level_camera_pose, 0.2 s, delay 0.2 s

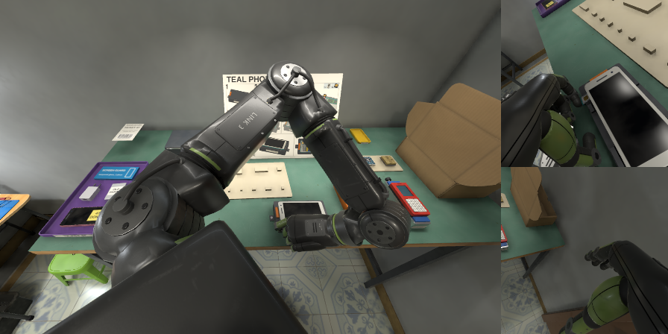R 471 63 -35, 0 100 0, 79 0 62, 96, tips 15 -12 123, 21 106 124, 4 106 125, -13 107 122, -28 104 102. L 121 464 203, 0 98 21, 100 2 -8, 25, tips 17 -19 106, 17 -75 108, 7 -43 74, -10 -40 66, -21 -39 60. Base. Head 52 46. Camera 482, 0 72 69, 100 0 0
R618516241500600500579500562096t500500500i500500500m500500500r500500500l500500500 L530616301500598521600502492025t500500500i500500500m500500500r500500500l500500500 B500500500 E500500

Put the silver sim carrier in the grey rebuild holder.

L530616301500598522600502492025m500499499l500500499
